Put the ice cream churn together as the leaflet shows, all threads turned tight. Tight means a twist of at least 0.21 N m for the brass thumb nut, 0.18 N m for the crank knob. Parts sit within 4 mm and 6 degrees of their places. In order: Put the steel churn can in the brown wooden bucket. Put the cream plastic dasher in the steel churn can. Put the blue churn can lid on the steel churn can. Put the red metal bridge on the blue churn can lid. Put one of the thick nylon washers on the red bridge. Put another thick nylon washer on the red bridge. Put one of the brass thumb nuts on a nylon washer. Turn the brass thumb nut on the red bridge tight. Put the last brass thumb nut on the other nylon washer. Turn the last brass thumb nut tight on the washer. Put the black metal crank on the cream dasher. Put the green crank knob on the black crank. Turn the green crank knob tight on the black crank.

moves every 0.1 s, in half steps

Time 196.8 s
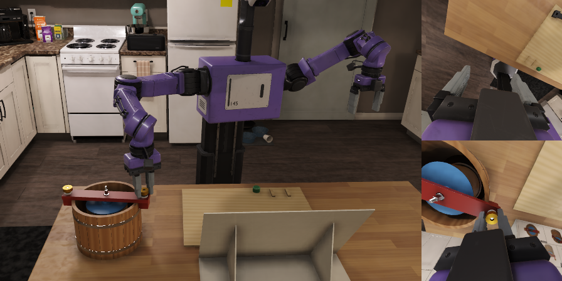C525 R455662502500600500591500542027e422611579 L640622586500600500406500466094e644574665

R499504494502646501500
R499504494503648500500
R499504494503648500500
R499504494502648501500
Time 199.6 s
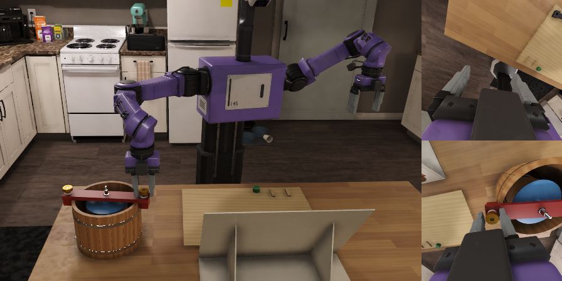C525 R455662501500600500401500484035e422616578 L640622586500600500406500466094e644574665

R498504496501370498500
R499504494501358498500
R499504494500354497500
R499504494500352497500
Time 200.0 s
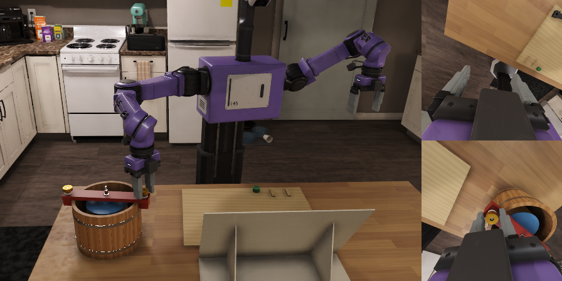C525 R455662501500600500444501417035e422615578 L640622586500600500406500466094e644574665

R499504494501352498500
R499504494500352500500
R499504494500352500500
R501506496498352499500
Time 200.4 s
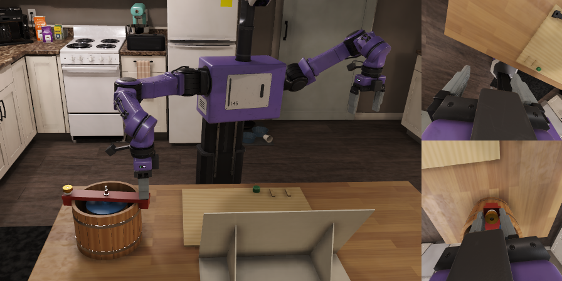C525 R455662501500600500527500404035e422613578 L640622586500600500406500466094e644574665

R501504496500352497500
R499504494501354498500
R499504494501354498500
R499504494500352500500e507486495
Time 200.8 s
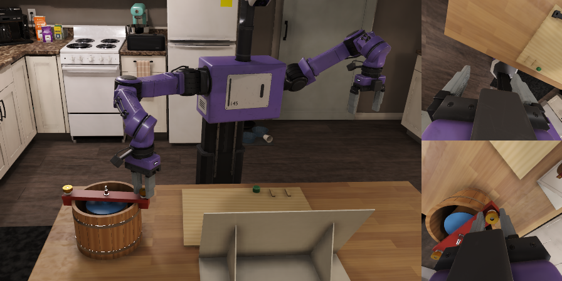C525 R455662501500600500591500458035e422612578 L640622586500600500406500466094e644574665

R499504494500352497500
R499504494500352497500
R499504494500352497500
R499504494500352500500
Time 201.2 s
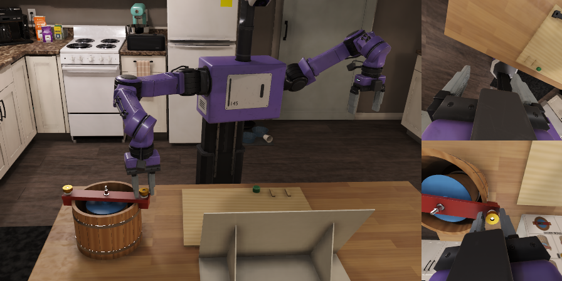C525 R455662501500600500591500542035e422611579 L640622586500600500406500466094e644574665

R502504494500352500500
R501504496501354498500
R499504494501354498500
R499504494500352497500
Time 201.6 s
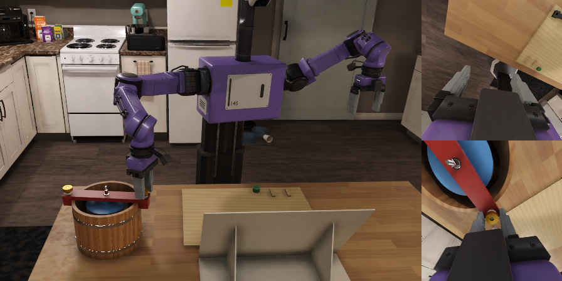C525 R455662502500600500527500596035e422610579 L640622586500600500406500466094e644574665

R499504494500352497500e507488495
R499504494501356498500
R499504494501378498500
R501504493500406500488
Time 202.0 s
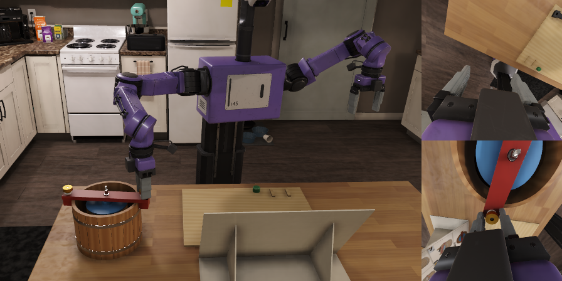C525 R455662501500600500450500587035e422609578 L640622586500600500406500466094e644574665

R502504494501444498500
hold
R501504496501492498494
R501504496500506500500
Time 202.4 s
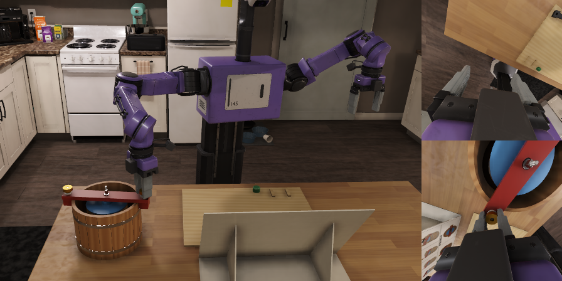C525 R455662501501600501436500577026e422609578 L640622586500600500406500466094e644574665

R501504496500548500500
R501504496500594500500
R499504494501630498500
R499504494503644500500
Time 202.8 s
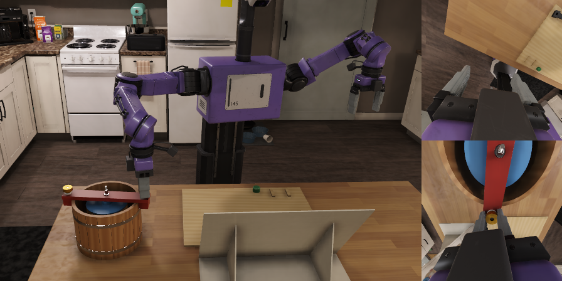C525 R455662502500600500484500599025e422609579 L640622586500600500406500466094e644574665

R499504494503646500506
R501504493503648500500
R501504493503648500500
R501504493502648501500
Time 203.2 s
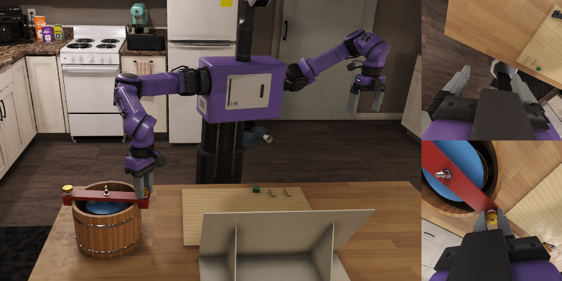C525 R455662502500600500565499576025e422610578 L640622586500600500406500466094e644574665

R501504493502646501500e505500497
R499504494502646501500
R499504494500646500500
R499504494500648500500
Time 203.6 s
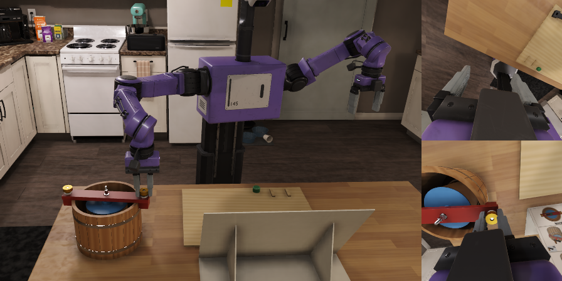C525 R455662502500600500600500500025e422612579 L640622586500600500406500466094e644574665

R499504494500648500500
R499504494502648501500
R499504494502646501500
R499504494503646500500
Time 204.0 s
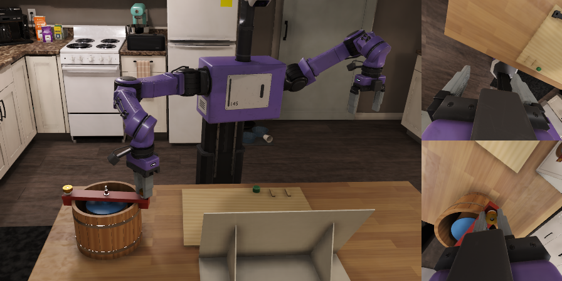C525 R455662502500600500565500424025e422613579 L640622586500600500406500466094e644574665

R499504494503648500500
R499504494503648500500
R499504494503648500500e507500495
R499504494503646500500
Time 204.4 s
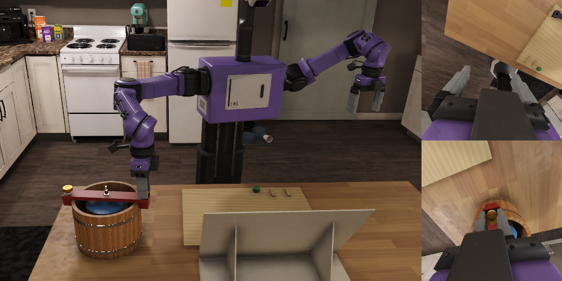C525 R455662502500600500484500401025e422614579 L640622586500600500406500466094e644574665

R499504494503646500500
R499504494503648500500
R499504494503648500500
R499504494503644500500
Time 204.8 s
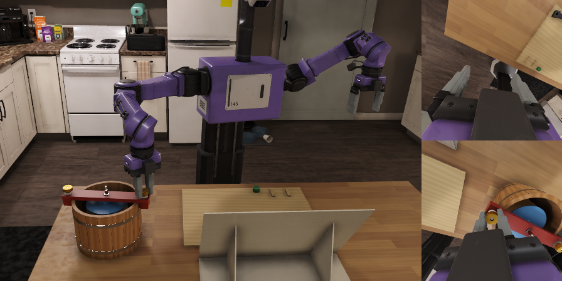C525 R455662502500600500415500448025e422615578 L640622586500600500406500466094e644574665

R499504494503620500500
R499504494503592500500
R499504494501556498500
hold
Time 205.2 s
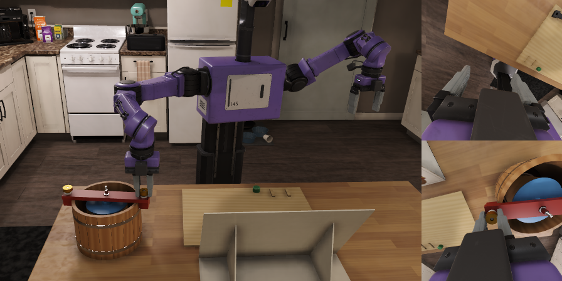C525 R455662502500600500400500497025e422616578 L640622586500600500406500466094e644574665

hold
hold
hold
R499504494501500498510
hold
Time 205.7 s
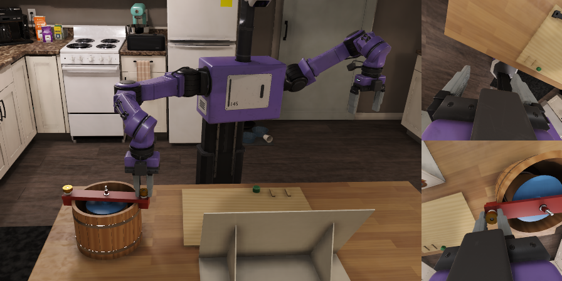C525 R455662502500600500400500499028e422616578 L640622586500600500406500466094e644574665

hold
hold
R501504496500472500500
R501504496500428500500e506492492
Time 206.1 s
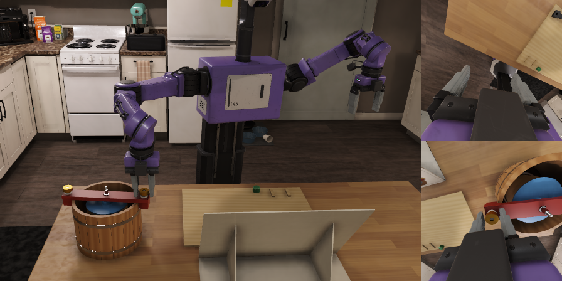C525 R455662501500600500400500491035e422616578 L640622586500600500406500466094e644574665

R501504496500384500500
R498506496501362498500
R499506494501354498500
R499504494501354498500
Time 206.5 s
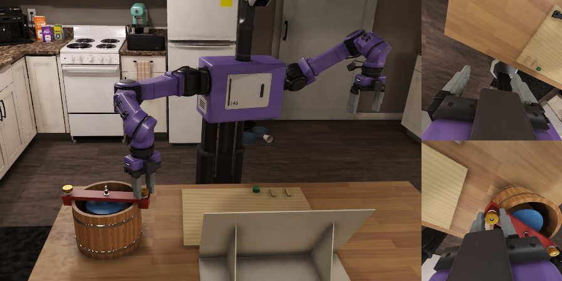C525 R455662502500600501436501424035e422615578 L640622586500600500406500466094e644574665

R499504494501354498500
R499504494500354497500
R499504494500352497500
R499504494500352497500
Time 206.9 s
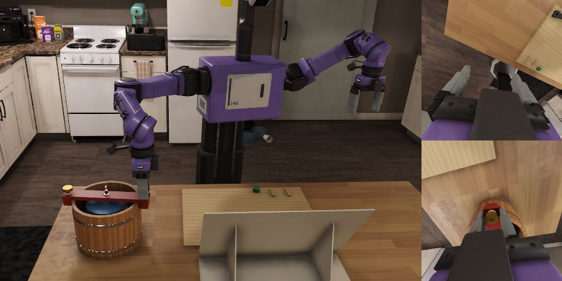C525 R455662502500600501516501401035e422614578 L640622586500600500406500466094e644574665

R499504494500352500500
R499504494500354500500e507488495
R501504496498354499500
R501504496500354497500
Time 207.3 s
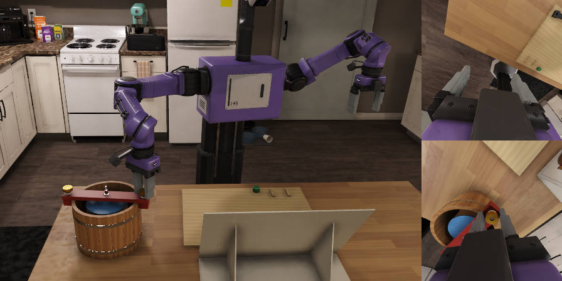C525 R455662502500600500585500448035e422613578 L640622586500600500406500466094e644574665

R499504494500352497500
R499504494501352498500
R499504494500352500500
R501504493500354500500
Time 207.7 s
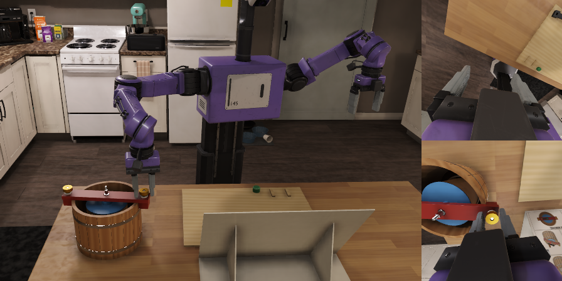C525 R455662502500600500595500531035e422611578 L640622586500600500406500466094e644574665

R499504494500354497500
R501504496501354498500
R499504494501354498500
R499504494501352498500
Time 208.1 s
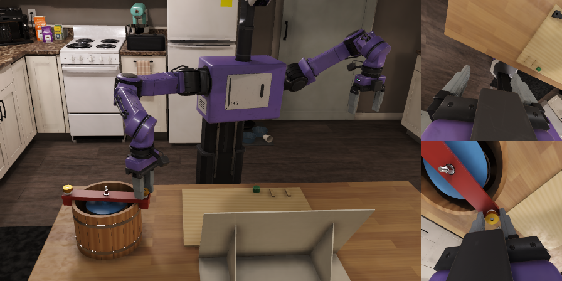C525 R455662502500600500539500592035e422610578 L640622586500600500406500466094e644574665

R499504494500352497500e505488497
R501504496500352497500
R501504496500354497500
R499504494501354498500
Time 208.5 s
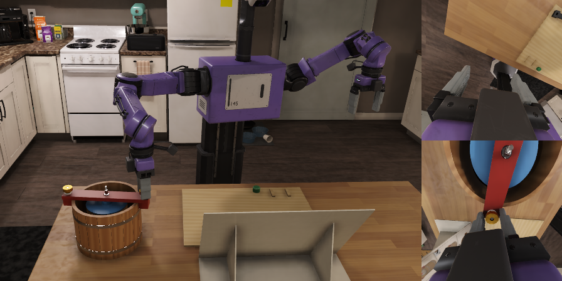C525 R455662502501600500455500589035e422610579 L640622586500600500406500466094e644574665

R499504494501368498500
R501504493500392500500
R499504494500426500487
R499504494500460500500
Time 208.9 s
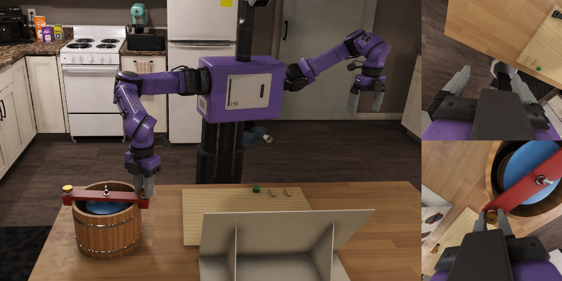C525 R455662502500600500412500548027e422608579 L640622586500600500406500466094e644574665

R499504494
R499504494501496498500
R499504494501524498494
R499504494501572498500
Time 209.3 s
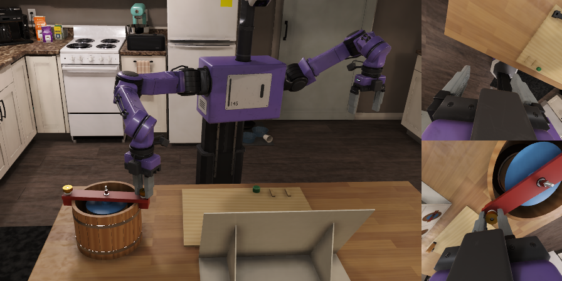C525 R455662502500600500414500551027e422608578 L640622586500600500406500466094e644574665

R499504494503614500500
R499504494503638500500
R499504494502644501500
R499504494502648501500
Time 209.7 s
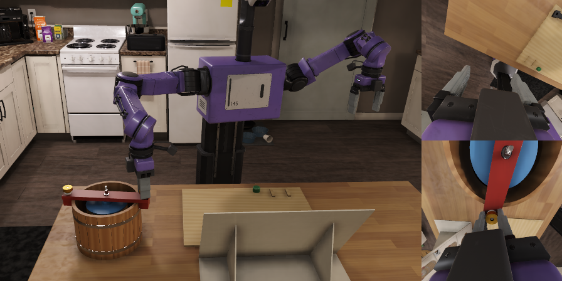C525 R455662502501600500475500597027e422609578 L640622586500600500406500466094e644574665

R499504494502648501500e503500500
R499504494502648501500
R499504494502646501500
R499504494501646498500
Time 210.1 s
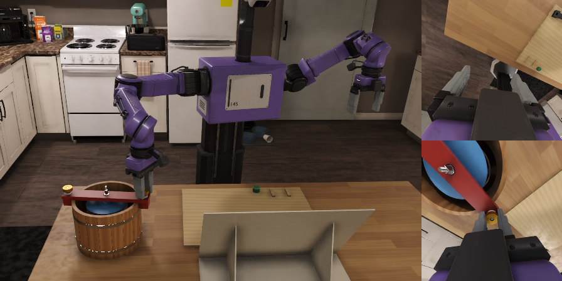C525 R455662502500600500558500582027e422611579 L640622586500600500406500466094e644574665

R499504494501648498500
R499504494500648500500
R499504494502648501500
R499504494503646500500
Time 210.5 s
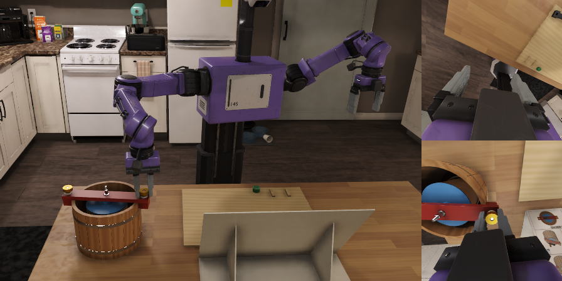C525 R455663502500600500600500509027e422611579 L640622586500600500406500466094e644574665

R499504494503646500500
R499504494503648500500
R499504494502648501500e505498497
R499504494502648501500
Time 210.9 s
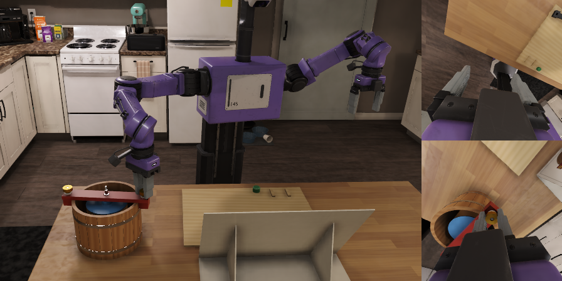C525 R455663502500600500571500430027e422612579 L640622586500600500406500466094e644574665

R499504494502646501500
R499504494502646501500
R501504496503648500500
R499506494500648500500
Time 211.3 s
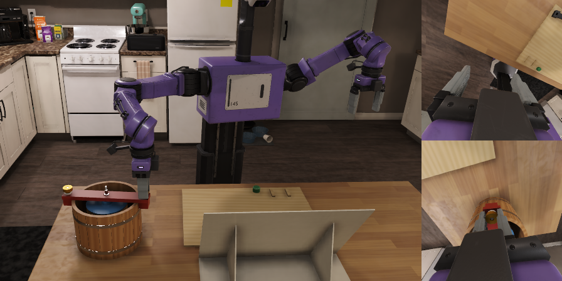C525 R455663502500600500493500400025e422614578 L640622586500600500406500466094e644574665

R499506494500648500500
R499506494503648500500e505502497
R501506496503636500500
R499504494503612500500
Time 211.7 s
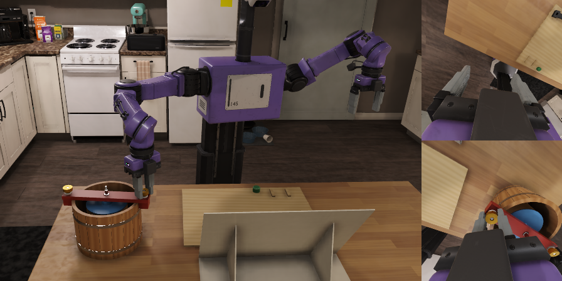C525 R455663502500600501422500437027e422615578 L640622586500600500406500466094e644574665

R499504494500576500500
R499504494501540498500
hold
hold
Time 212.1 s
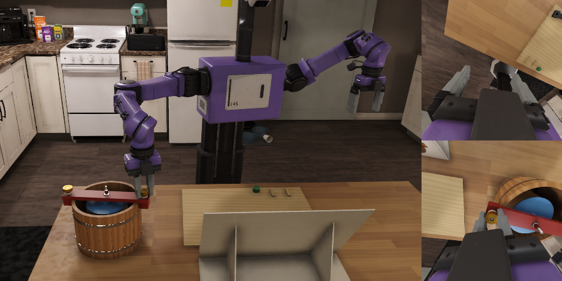C525 R455663502500600501409501458026e422616578 L640622586500600500406500466094e644574665

hold
R499504494500502500512
hold
hold
hold
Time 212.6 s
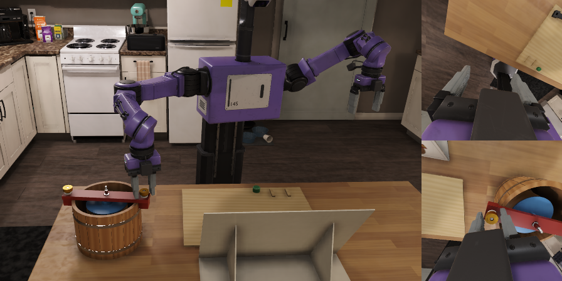C525 R455663502500600500409500459038e422616578 L640622586500600500406500466094e644574665

R501502496
R501488496
R499470494501498498504
R499458494
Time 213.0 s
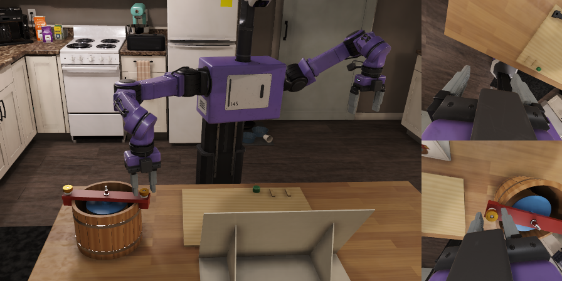C525 R455659501500600500409500458042e422615578 L640622586500600500406500466094e644574665

R499458494501496498500
R499472494
R499488494
R499498494
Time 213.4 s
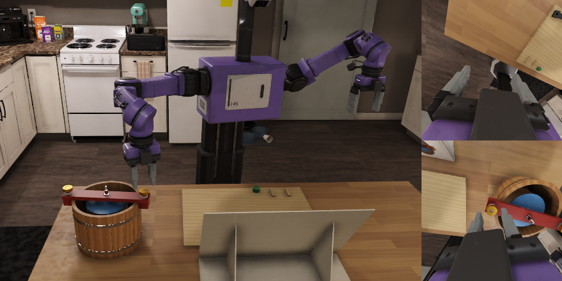C525 R455654502500600500410501457042e422613578 L640622586500600500406500466094e644574665

hold
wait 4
B500500503
B500500513
B500500527
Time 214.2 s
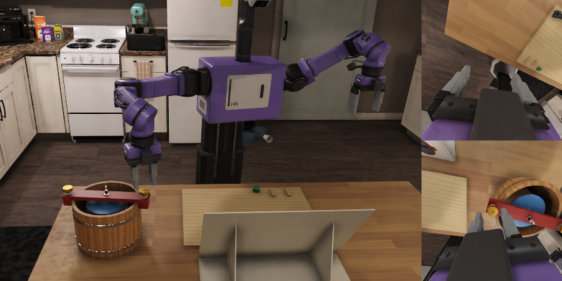C525 R457654501501600500410501456042e423613577 L641622587500600500407500464094e644574666

R504504495 L501498498 B500500542
R507502495 B500500555
B500500565
R505502497 L500498500 B500500572
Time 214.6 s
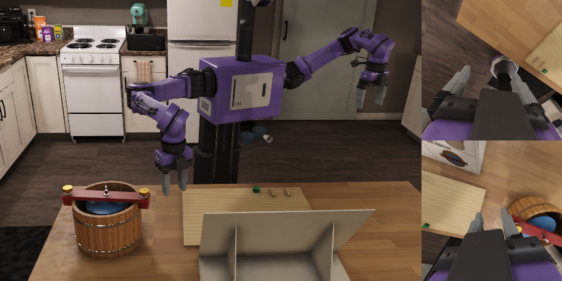C525 R482654493500600501417501444042e438613564 L652622605500600500413500451094e643574684

R501504496 L497500500 B500500578
B500500582
B499500578
R483484528497498498500 B499500572
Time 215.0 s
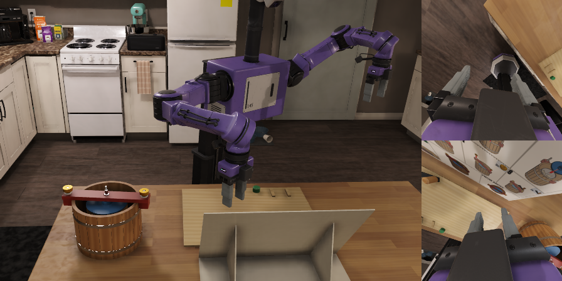C525 R525655486500600501432501427042e459613549 L666623634500600500426500433094e637575716

B499500564
R498508496 B500500554
L515506491 B501501541
R525492517 L529510515 B501501528
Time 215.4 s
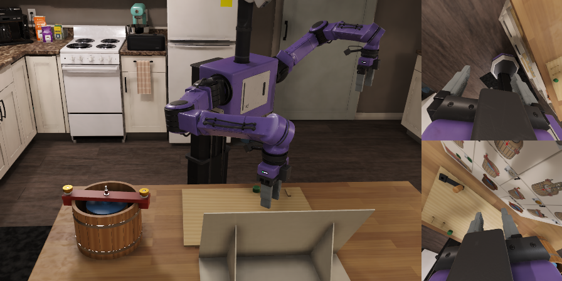C525 R549657486501600502445503417042e479612541 L663620653502600501437502422094e628579737

R521478535 B501501514
R504482531 L508506535
hold
R478514485
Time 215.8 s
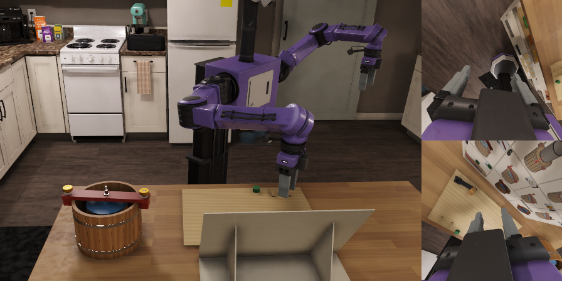C525 R558652494500600500448499415042e483612540 L669622664500600498439499421094e626579741

hold
hold
L503502515
hold
